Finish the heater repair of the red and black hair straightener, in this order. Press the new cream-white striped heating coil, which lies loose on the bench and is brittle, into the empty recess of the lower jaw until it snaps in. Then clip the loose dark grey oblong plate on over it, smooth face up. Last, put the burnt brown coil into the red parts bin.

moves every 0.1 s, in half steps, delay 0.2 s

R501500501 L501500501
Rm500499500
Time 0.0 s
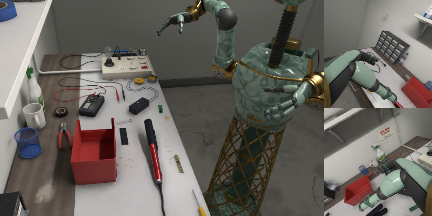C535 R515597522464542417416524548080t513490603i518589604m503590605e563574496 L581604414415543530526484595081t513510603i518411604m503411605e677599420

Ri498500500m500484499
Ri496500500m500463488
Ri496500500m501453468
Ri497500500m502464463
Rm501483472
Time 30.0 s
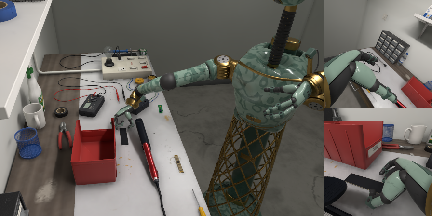C535 R469705496514571431402500480026t513512591i513566591m505536562e518645505 L580604414415543530526484595081t513510603i518411604m503411605e677599420

R504508501
hold
Rt500504500i500495501
hold
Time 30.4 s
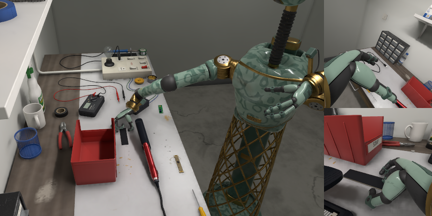C535 R469708496513571431402499480026t514513590i514567591m505536562e518647506 L581604414415543530526484595081t513510603i518411604m503411605e677599420

hold
Ri500495500
Rt499502500
Rt499499500i500495500
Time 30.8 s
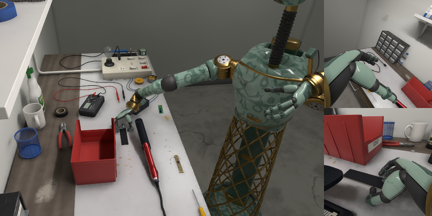C535 R469708496513571431402499480021t515516590i514563591m505536562e518647506 L581604414415543530526484595081t513510603i518411604m503411605e677599420

Rt498496500i500496501
Ri500498501
R501504501t499502500i500499500
Rt499506499i500498499m500500498
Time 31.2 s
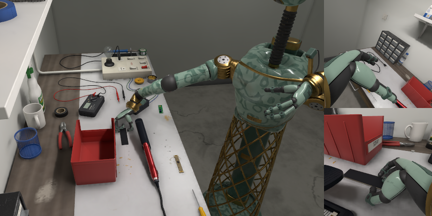C535 R469708496513571431402499481019t515515590i514558591m505536562e518647506 L581604414415543530526484595081t513510603i518411604m503411605e677599420

R503500500m500500497
R503494500i500497499
R501486501t499504500i500497500m500500497
R503478503t500503500
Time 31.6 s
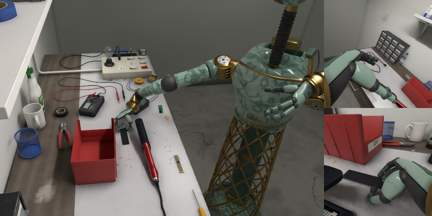C535 R469708496514571431402500480015t514519590i514557591m505536560e518646505 L580604414415543530526484595081t513510603i518411604m503411605e677599420

R504468501t500501500i500498500m500500497
R506456500m500501498
R504458498
hold
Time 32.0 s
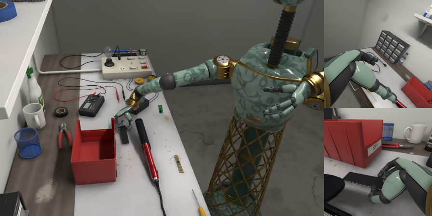C535 R469702496514571431402500480015t514519591i514558592m505536557e517641503 L580604414415543530526484595081t513510603i518411604m503411605e677599420

Rt500502499i500496499m500500501
hold
R503498503
R516500515498500493500t500503499i501495498
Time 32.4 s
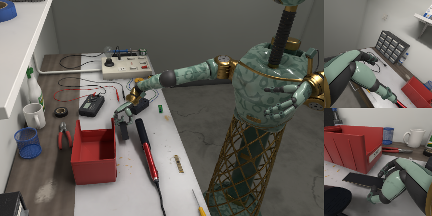C535 R469698496514571431402500480015t514519591i514558592m505537556e517639502 L580604414415543530526484595081t513510603i518411604m503411605e677599420

R540502540495502479500i501494498m500500499
R557504550493502472500t500504499m500500498
R563506544495502470500e501510514
R557508520499500477500t500505498i501493497m500500498e503510494
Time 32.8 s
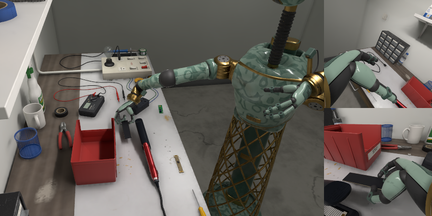C535 R474699501520567429402510481015t514520591i514557592m505537556e516639505 L580604414415543530526484595081t513510603i518411604m503411605e677599420

R545506487501500487500t500506498i501492497m500501498
R535506465t501508497i502491496
R528504458501498499500t500506498i501492497
R520502470t500504498i501495498
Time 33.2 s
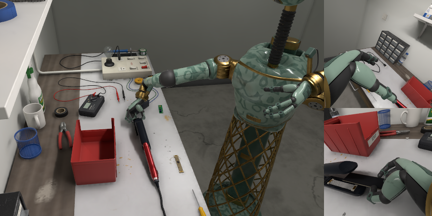C535 R485700503529563428404523482015t514520591i514557592m505538554e517639501 L580604414415543530526485595081t513510603i518411604m503411605e677599420

R509500487
hold
hold
hold
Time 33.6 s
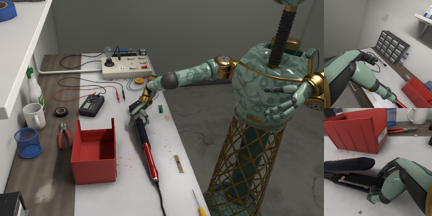C535 R488701497530564429405523481015t514519591i514557592m505538553e518638497 L580604414415543530525484595081t513510603i518411604m503411605e677599420

R507504487
R512508473499498499500t500503498m500499501
R513508471i500496498
R510508474497498500500m500499502
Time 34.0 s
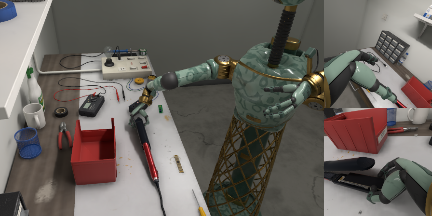C535 R489702495530563429405524481015t514519591i514557592m505538553e518638495 L580604414415543530526484595081t513510603i518411604m503411605e677599420

R509508478t500502499
R508506486
R507502490m500500501
R505502494
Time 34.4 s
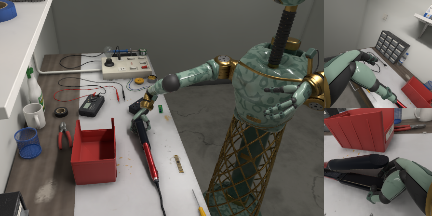C535 R491704490531562428405524480015t515520591i514558592m505537555e519639493 L580604414415543530525484595081t513510603i518411604m503411605e677599420

hold
R503500500i501497499
Rt500501500i500499500
Rt500499500i500501500
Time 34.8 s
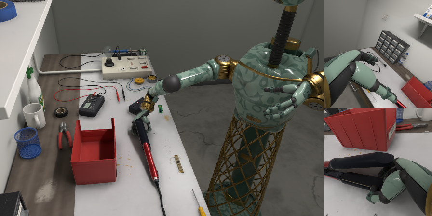C535 R491704489531562428405524480015t515520591i514558592m505537556e520639492 L580604414415543530526484595081t513510603i518411604m503411605e677599420

Rt499498500i499502500
Rt499496500i499504500
Rt499495500i499505500
hold
Rt500498500
Ri500501500
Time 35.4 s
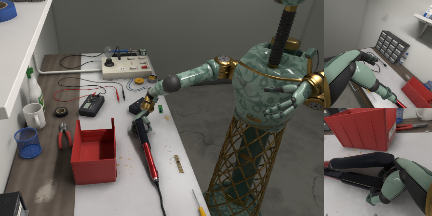C535 R491704489531562428405524480021t514515591i514562592m505537556e520639492 L580604414415543530526484595081t513510603i518411604m503411605e677599420

R500496503
R499492504m500500499
R497494503503496506500m500500501
R499498499505494513500t500501500m500500504
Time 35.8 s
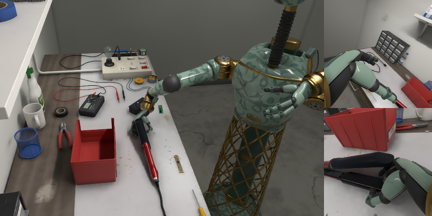C535 R491704489531562428405524480023t514514591i513563592m505537556e520638492 L580604414415543530526484595081t513510603i518411604m503411605e677599420

Rm500500505
Rm500500505
R501500501
Rt500505500i501495500m500500502
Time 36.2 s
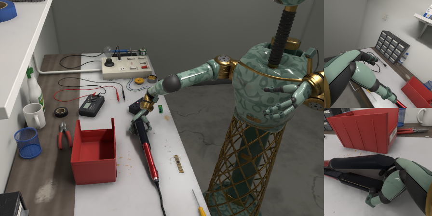C535 R490704489529565430404519477023t514515591i514563592m505537560e520638491 L580604414415543530526484595081t513510603i518411604m503411605e677599420

hold
Ri501495500
Rt500503499i500495500
Ri500495500
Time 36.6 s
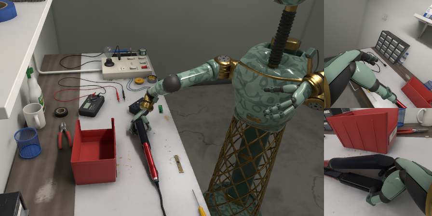C535 R490704489529565430404519477017t514518591i514559592m505537562e520638492 L580604414415543530526484595081t513510603i518411604m503411605e677599420

Rt500502500i500495500
Rt500503500i500495500
Rt501503500i501495500
Rt501504500i501495500
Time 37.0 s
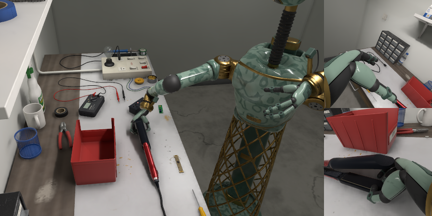C535 R490704489529565430404519477011t514521591i515554592m505537562e520638492 L580604414415543530526484595081t513510603i518411604m503411605e677599420

Ri501495500
Rt500504500i500495500
Ri500495500
Rt500503500i501495500
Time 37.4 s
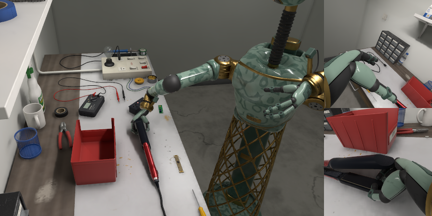C535 R490704489529565430404519477004t515525591i516548592m505537562e520638492 L580604414415543530526484595081t513510603i518411604m503411605e677599420

Rt500504500i501496499
Rt500504500
Rt500505500
Rt500505500
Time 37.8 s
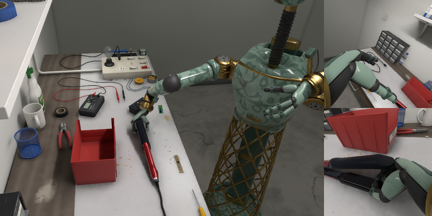C535 R490704489529565430404519477000t515529591i516543592m505537562e520638492 L580604414415543530526484595081t513510603i518411604m503411605e677599420

Rt500505500
Rt500503499
Rt500502498i500497498m500500499
Rm500500497
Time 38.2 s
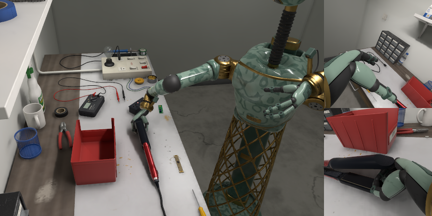C535 R490704489529565430404519477000t515534591i516543591m505537562e520638492 L580604414415543530526484595081t513510603i518411604m503411605e677599420

hold
Rm500500497
R504498501
Rm500500498
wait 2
R504502496501498501500
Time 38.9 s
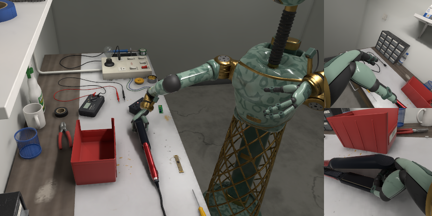C535 R490704489529565430404519477000t514533590i516542591m505537558e520638492 L580604414415543530526484595081t513510603i518411604m503411605e677599420

R504504493
R503504494
R503504497
hold
Rt500503498i501497498
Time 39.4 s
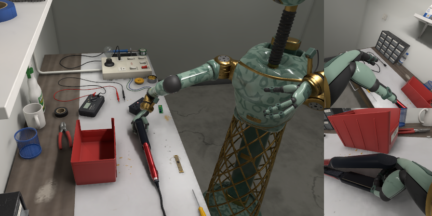C535 R491704488530566431405519477000t515533590i516542591m505537557e520639491 L580604414415543530526484595081t513510603i518411604m503411605e677599420

R503502500500498500500t500504498i501496498m500500498
R504502498500496500500
Rm500500498
R506500500500498500500m500500498
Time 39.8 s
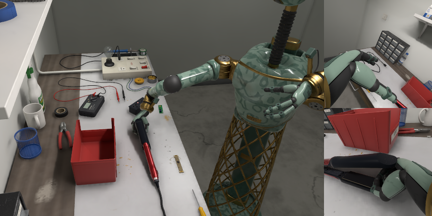C535 R491704488530566431405519476000t515533590i517542590m505537556e520639491 L580604414415543530526484595081t513510603i518411604m503411605e677599420

Rm500500498
Rt500502499i500499499m500500498
Rt499500500i500500499m500501500
Ri500500499m500500501
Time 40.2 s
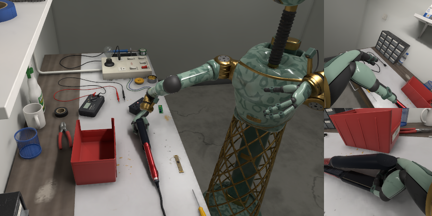C535 R491704488531566432405519475000t515533590i517542591m505537554e520639491 L580604414415543530526484595081t513510603i518411604m503411605e677599420

Ri500499500m500500502
Rt500502499i501497499m500500502
R503502500t500503498i501496498m501500500
R504506501m500500499
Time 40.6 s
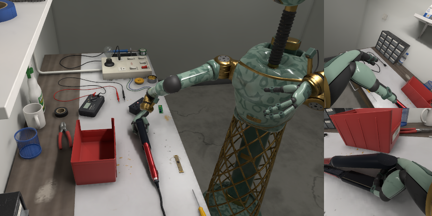C535 R491704488531566432405519475000t515533589i517543591m505537555e520639491 L580604414415543530526484595081t513510603i518411604m503411605e677599420

R504508501m500500498
R504512501500502500500m500501498
R503514500
R503514500
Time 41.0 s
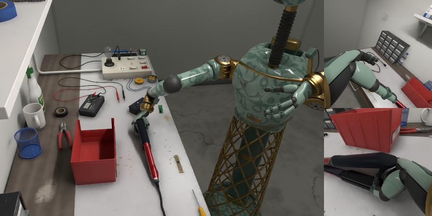C535 R492705488531566431405519475000t516534588i518542590m505537554e520639491 L581604414415543530526484595081t513510603i518411604m503411605e677599420

hold
Rt498504500i499496499
hold
R503514500
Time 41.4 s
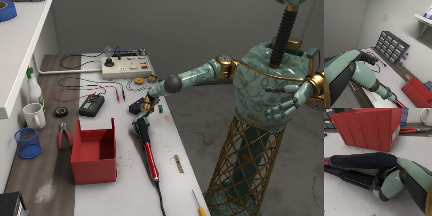C535 R492705488531566431405518475000t517533588i518542590m505538553e520640491 L581604414415543530526484595081t513510603i518411604m503411605e677599420

Rt499504500
hold
R503514500t499505500i500495499
R500504500500502500500
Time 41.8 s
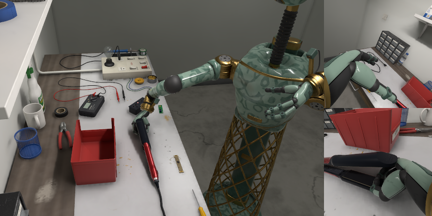C535 R491705488531566431405518475000t517534588i517542590m506538553e520640491 L581604413415543530526484595081t513510603i518411604m503411605e677599420

R497494500
R497492503500502500500
R499492510i501495497
R503488532
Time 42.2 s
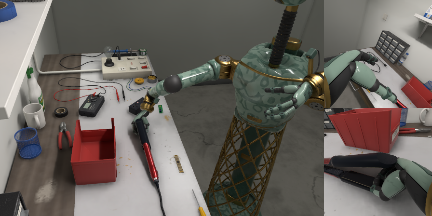C535 R491704488530566431405519476000t516534590i516542592m506538553e520638491 L580604413415543530525484595081t513510603i518411604m503411605e677599420

R508484553500500500500e492510526
R529476557501498499500
R550472552504496496500e492488517
R564474534504492498500e492472512
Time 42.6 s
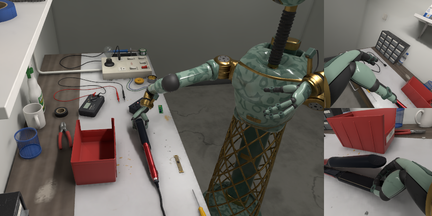C535 R491701496530566431405519476000t515534590i516542592m506538553e519639495 L580604414415543530526484595081t513510603i518411604m503411605e677599420

R567480510503486503500t500502499i501497498m500500499e494466503
R560498468503480511500t499498500i500502499m500499501e500462489
R551514430505476521500t499490501i499512500m500498506
R548518410507476525500t499485501i498518500m500500507
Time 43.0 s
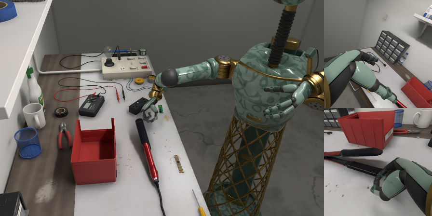C535 R505697501534569436406519470000t515534590i516542592m506538553e517632496 L580604414415543530526484595081t513510603i518411604m503411605e677599420

R547518405508482524500t499486500i498516500m499501506
R547512405511492521500m500500505
R549506406516504518500t500497500i499503500
R548500413519516515500m500499502
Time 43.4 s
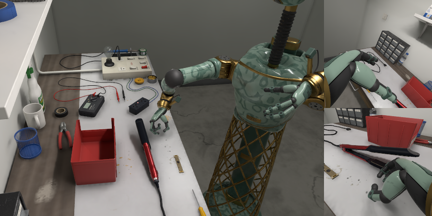C535 R514701482530578445410504458016t514520590i514559591m505538560e524628481 L580604413415543530525484595081t513510603i518411604m503411605e677599420

R545494422520524511500e584446428
R541492426522526509500e598444435
R537494436520526508500e589446457
R523496464512516505500
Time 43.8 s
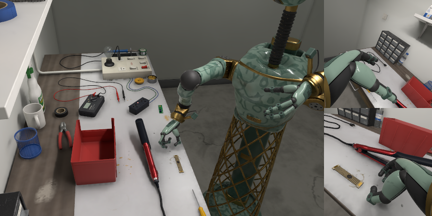C535 R524701463515588455405501470017t514518591i514561592m505536562e543616465 L581604414415543530525484595081t513510603i518411604m503411605e677599420

R507498490
hold
hold
hold
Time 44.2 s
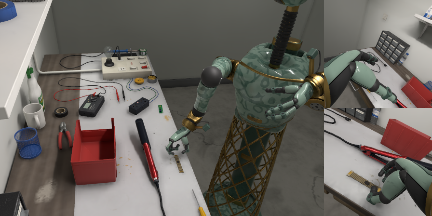C535 R528701456508592461402499479017t514518591i514561592m505536562e549612462 L581604413415543530526484595081t513510603i518411604m503411605e677599420

hold
R500500503
hold
hold
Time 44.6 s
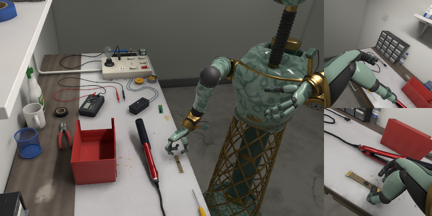C535 R528701456508592461402499479017t514518591i514561592m505536562e549612462 L581604414415543530526484595081t513510603i518411604m503411605e677599420

hold
R497520503499502499500
R497536503
R499532504
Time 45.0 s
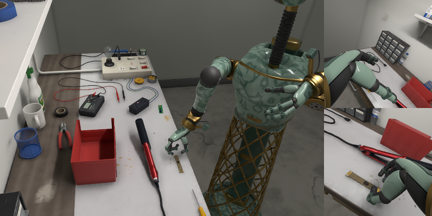C535 R528702456508591460402500480017t514518591i514561592m505536562e548614462 L581604413415543530526484595081t513510603i518411604m503411605e677599420

R499522504
R500516503
R500512503
R500508503
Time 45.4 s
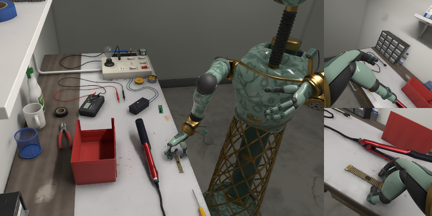C535 R527708456508591460402500480017t514518590i514561591m505536562e547620462 L581604413415543530526484595081t513510603i518411604m503411605e677599420

Rt499499500
Rt500505500i500495500
hold
Rt500504501
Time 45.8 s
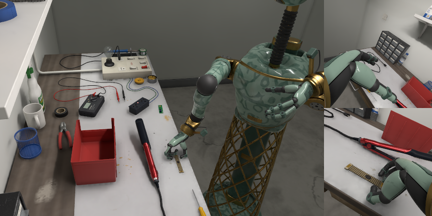C535 R527708456508591460402500480017t515519590i514560591m505536562e547621462 L581604414415543530526484595081t513510603i518411604m503411605e677599420

Ri500496501
Rt499502501i500496501
Ri500496501
Rt499503501i500496501
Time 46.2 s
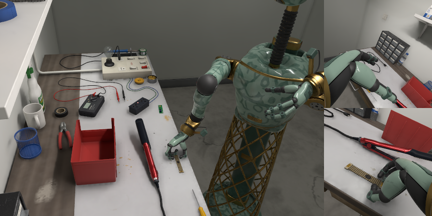C535 R527708456508591460402500480010t515522590i515554591m505536562e547621462 L581604414415543530526484595081t513510603i518411604m503411605e677599420

Rt499504500i500496500
Rt499501500i500498500
Ri500499499
Rt499503499i500497499m500500498
Rm500500497
R501502501
R499496501t499504499i501495499m500500497
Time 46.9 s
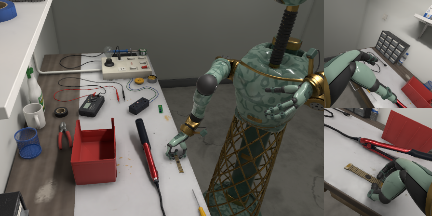C535 R527708456508591460402500480007t516524590i515552591m505536561e547621462 L581604413415543530526484595081t513510603i518411604m503411605e677599420

R499488501
R500480503i501494498m500500497
R503470503t500503499i500496498
R503458503t500502499i500497498m500500498
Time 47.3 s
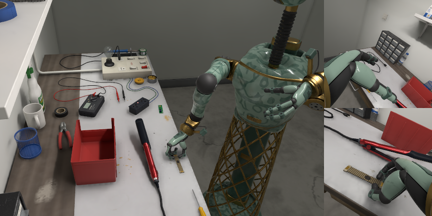C535 R527706456508591460402500480007t515524591i515552592m505536558e547618462 L580604413415543530526484595081t513510603i518411604m503411605e677599420

R502462504
R500482503m500501500
hold
hold
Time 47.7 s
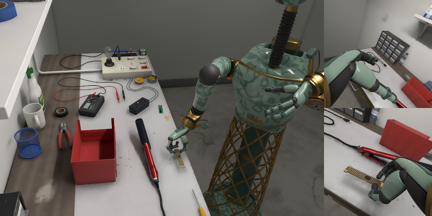C535 R528699456508591460402500480007t515524591i515552592m505537556e549610464 L581604414415543530526484595081t513510603i518411604m503411605e677599420

hold
R468466508501498501500t501503499i501496499
R437430512506498503500t501504498i501496498
R426420516509496505500i501495498m500500499
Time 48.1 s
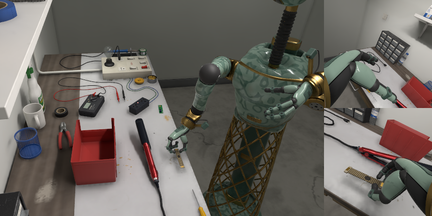C535 R524696456508592461402500479007t515524591i515552592m505537556e548607465 L581604413415543530526484595081t513510603i518411604m503411605e677599420

R426420516509494505500
R421424514509494505500
R418430514512494508500
R413440515515492511500t500505498m500500499
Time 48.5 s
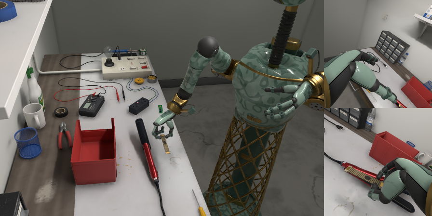C535 R508678459506594467403498475007t515524591i515551592m505537555e546589481 L581604414415543530526484595081t513510603i518411604m503411605e677599420

R407450515519490512500t500506498i501494498m500500498
R401460515520490513500t500507497i501493497
R400466516522488515500i501492496
R400470516523488516500t501508496
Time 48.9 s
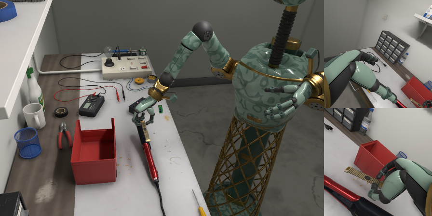C535 R487667463500598480406494467007t515524591i515551592m505537554e540584494 L581604414415543530526484595081t513510603i518411604m503411605e677599420

R401472515523488516500t501509496i502491495
R406480513525486517500
R410486512526484519500m500501499
R414494510529484519500
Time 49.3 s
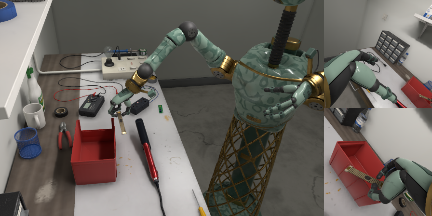C535 R464661467490599498410490457007t516524591i515551592m505537553e528592506 L580604414415543530526484595081t513510603i518411604m503411605e677599420

R421504509529484519500
R439526507523486516500
R456548503516488512500
R477564501510492507500
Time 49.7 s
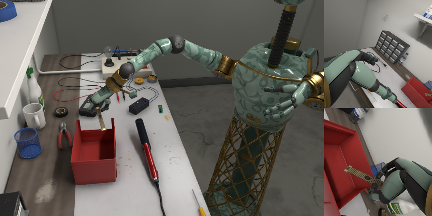C535 R445662470477596516417489445008t516524591i515551592m505538552e520606504 L580604414415543530525484595081t513510603i518411604m503411605e677599420

R496572502
R506572500t500508496i501492496
R508570500499500501500t500505498i500495498
R508564500t500504498
